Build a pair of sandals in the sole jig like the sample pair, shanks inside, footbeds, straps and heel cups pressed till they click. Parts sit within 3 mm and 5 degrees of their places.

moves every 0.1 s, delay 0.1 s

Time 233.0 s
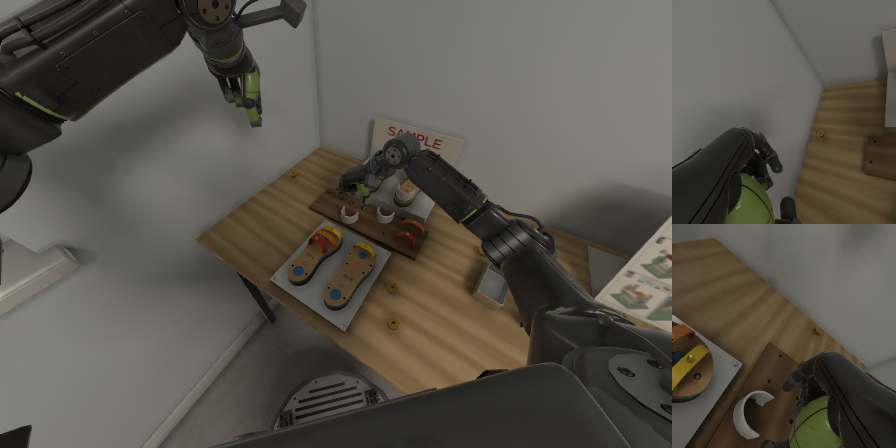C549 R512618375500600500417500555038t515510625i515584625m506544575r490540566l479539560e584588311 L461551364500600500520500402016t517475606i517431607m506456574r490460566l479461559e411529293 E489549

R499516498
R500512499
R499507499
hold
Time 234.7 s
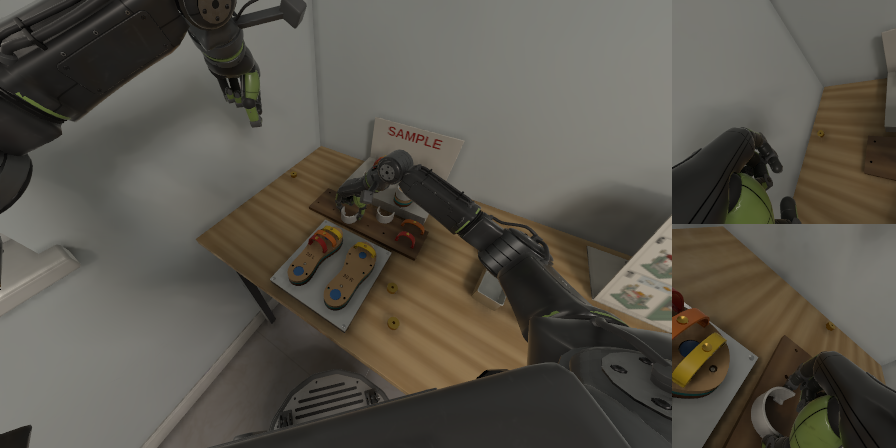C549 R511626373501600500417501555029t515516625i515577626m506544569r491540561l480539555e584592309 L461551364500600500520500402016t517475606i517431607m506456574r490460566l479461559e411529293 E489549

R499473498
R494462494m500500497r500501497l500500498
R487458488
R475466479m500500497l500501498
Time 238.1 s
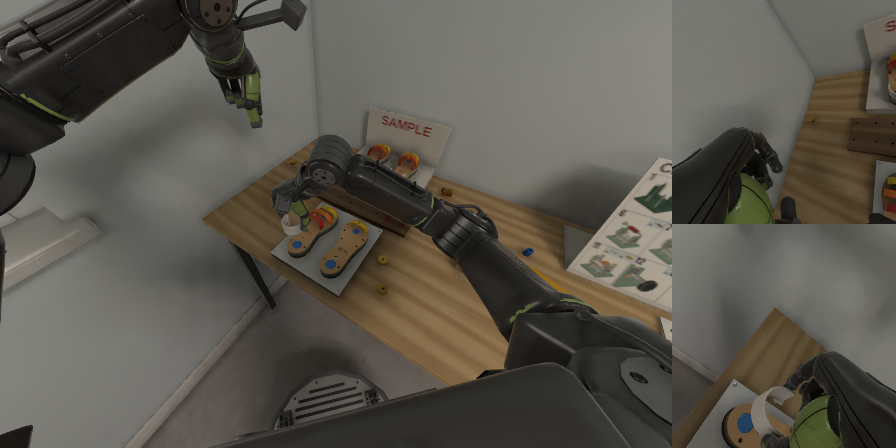C549 R474603343501600499417501555030t516516624i515577626m506545562r490543556l478541551e562587317 L461553365500600499520499402016t517475606i517431607m506456574r490460566l479461559e411530292 E489549

hold
hold
hold
hold
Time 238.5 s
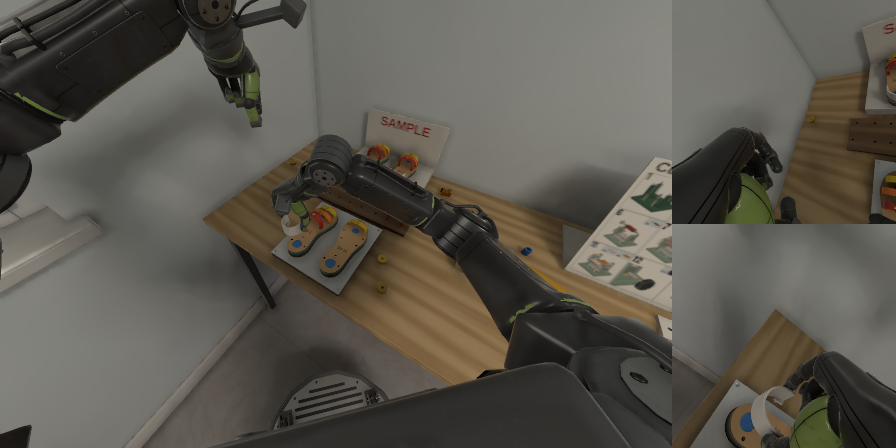C549 R474602343501600500417500555030t516516624i515577626m506545562r490543556l478541551e562587319 L461551364500600500520500402016t517475606i517431607m506456574r490460566l479461559e411530294 E489549

R500515499
R500529499500501501500
R500528499
R500518500
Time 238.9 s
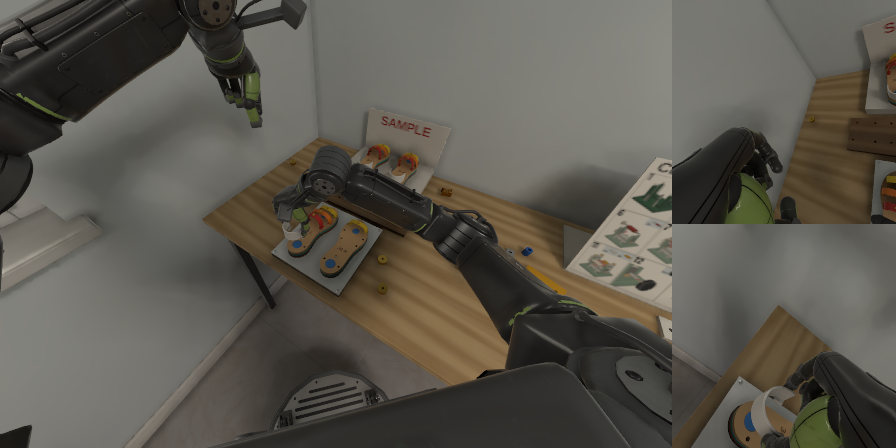C549 R474609343500600500417500555030t516516624i515577626m506545562r490543556l478541551e563590317 L461552364500600500520500402016t517475606i517431607m506456574r490460566l479461559e411530293 E489549

R500509500
hold
hold
hold
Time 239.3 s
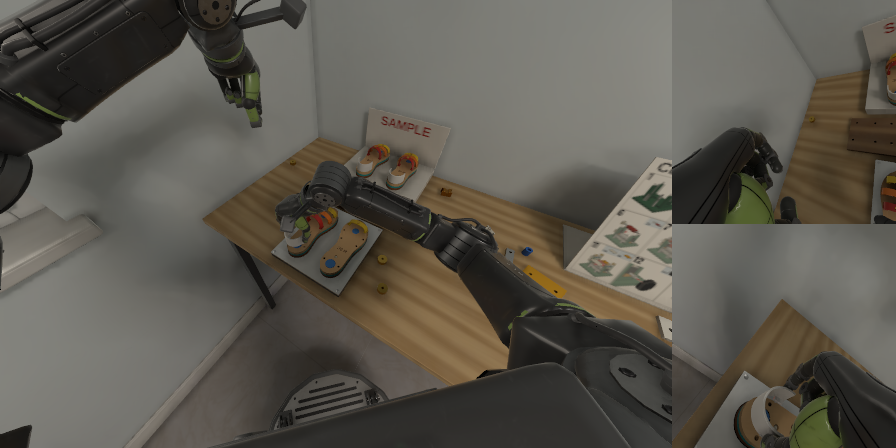C549 R474615343500600500417500556030t516516624i515577626m506545562r490543556l478541551e564593315 L461552364500600500520500402016t517475606i517431607m506456574r490460566l479461559e411530293 E489549

R502502498501499500500
R502505498501499501500
R501506498
R500506499t500515498
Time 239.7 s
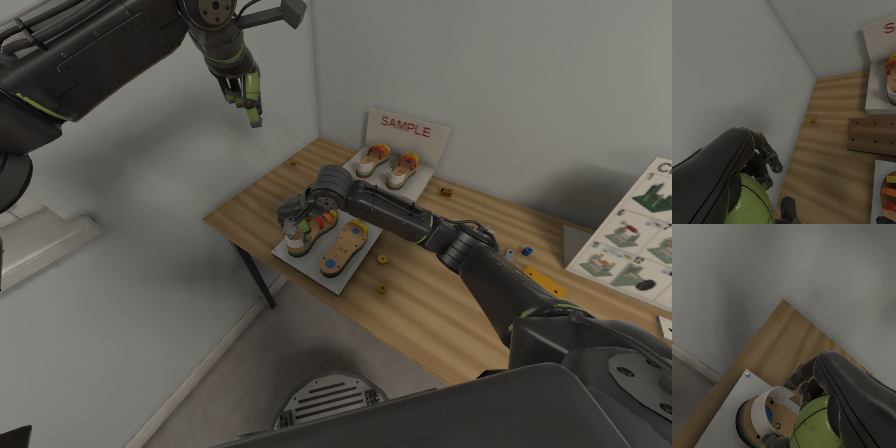C549 R474616343499600501417499555030t516516624i515577626m506545562r490543556l478541551e565594315 L461552364500600500520500402016t517475606i517431607m506456574r490460566l479461559e411530293 E489549

R500506499
R500506499
hold
hold
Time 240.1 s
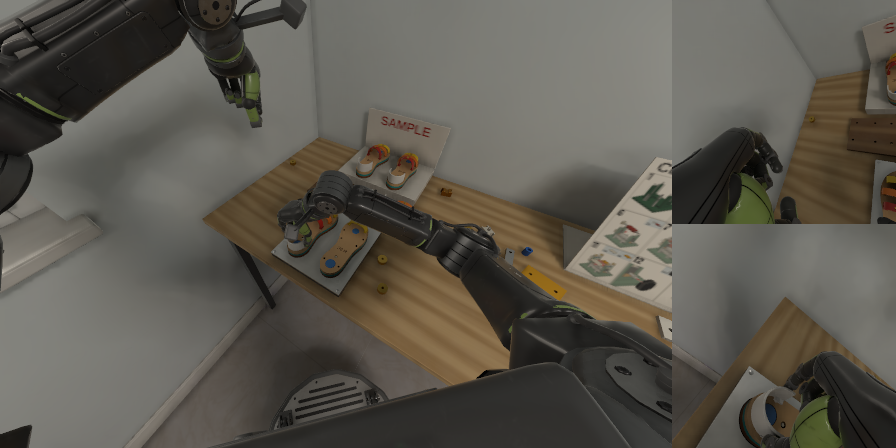C549 R474619343499600500416499555030t515516624i515577626m506545562r490543556l478541551e565595314 L461552364500600500520500402016t517475606i517431607m506456574r490460566l479461559e411530293 E489549

hold
Rt502524495i502476494m500500501r500499500l500500501
R501500499t503534491i504466490
R501504499t503535490i504466489
R500508499t503536490i505465489r500500499
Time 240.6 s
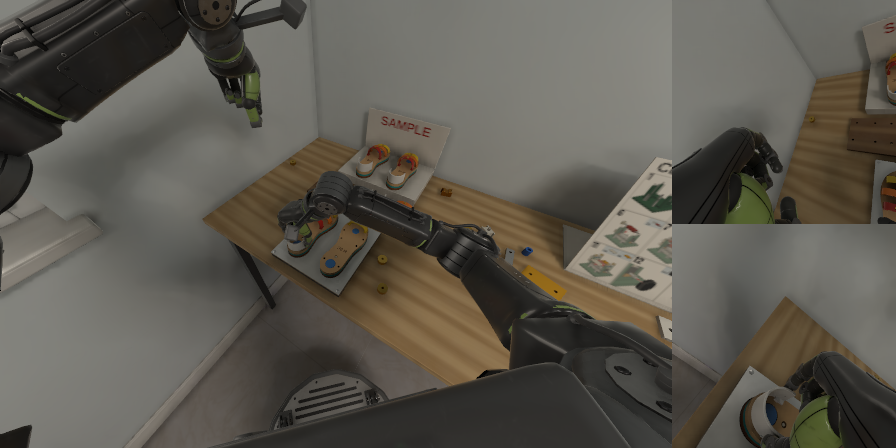C549 R474619343499600501417499555029t515516624i514576625m506545563r490543556l478541551e565595313 L461552364500600500520500402016t517475606i517431607m506456574r490460566l479461559e411530293 E489549

R500509499
R501511499m500500499
R500513499
R500514499
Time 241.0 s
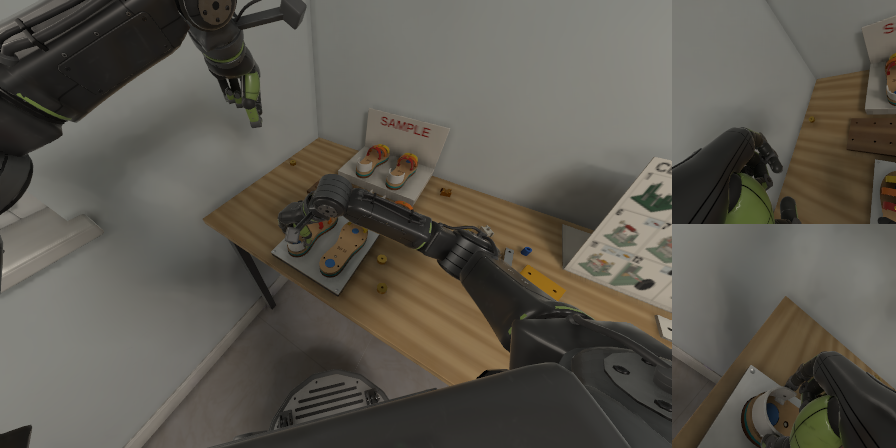C549 R474621344498600501417498555029t515516624i514576625m506545563r490543556l478541551e565596314 L461551365500600500520500402016t517475606i517431607m506456574r490460566l479461559e411530294 E489549

R501513499
R501512499
R501507499
R501501499
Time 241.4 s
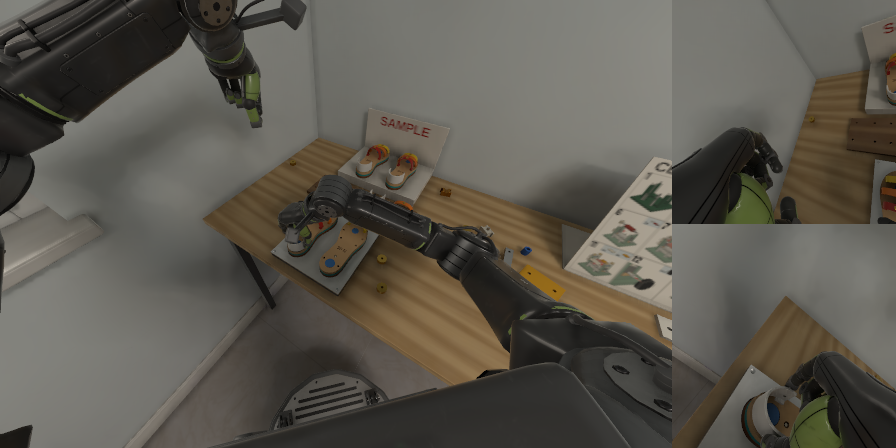C549 R474621344498600501417498555029t515516624i515576625m506545562r490543556l478541551e565596314 L461552365500600500520500402016t517475606i517431607m506456574r490460566l479461559e411530294 E489549

R501498499
R501495499
hold
hold
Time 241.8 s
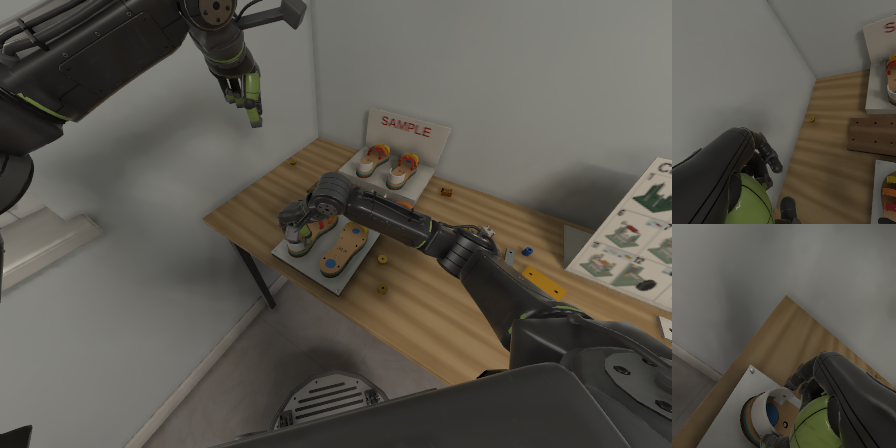C549 R474620343499600500417499555029t516516625i515576625m506545562r490543556l478541551e565596313 L461552364500600500520500402016t517475606i517431607m506456574r490460566l479461559e411530293 E489549

R500497498
hold
hold
hold
R500500499t503540487i505462486r500501500l500500499
